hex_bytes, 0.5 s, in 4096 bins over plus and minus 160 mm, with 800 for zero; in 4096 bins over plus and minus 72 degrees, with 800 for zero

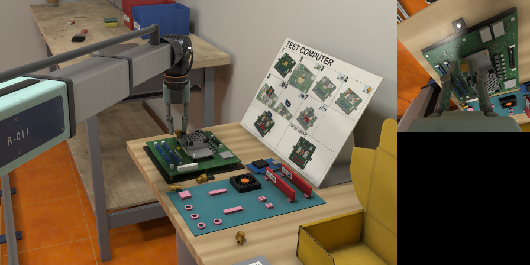R -61 563 1254, 1 100 0, 100 -1 3, 23. Base. Camera 628, 0 42 91, 100 1 0

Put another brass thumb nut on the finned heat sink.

7B980574B7DC7FF7C0C36800800800
